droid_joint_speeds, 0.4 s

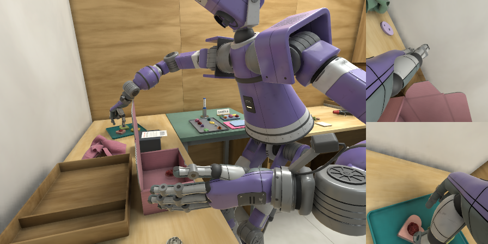R joints 121 76 -122 88 51 -48 79, 509 -532 66, 0 0 -100, 71 -70 0, 31, tips 15 15 124, 15 78 125, 6 44 75, -10 40 67. L joints 3 56 17 104 145 -45 21, 442 289 218, 14 -97 18, -95 -7 32, 30, tips 55 -104 75, 27 -143 97, 4 -154 102, -18 -145 97. Torso joints 431. Base. Camera 592 578 387, -38 -87 -30, -91 41 -4

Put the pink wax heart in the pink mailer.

[-0.24, -0.12, -0.01, -0.15, -0.12, 0.19, 0.21, 0.55, 0.000, -0.016, 0.000, 0.000, 0.016, 0.000, 0.000, 0.000, 0.000, 0.000, 0.000, 0.000, 0.00, 0.00, 0.00, 0.00, 0.00, 0.00, 0.00, 0.68, 0.000, 0.000, 0.000, 0.000, 0.000, 0.000, 0.000, 0.000, 0.000, 0.000, 0.000, 0.000, 0.000, 0.000, 0.000, 0.000]
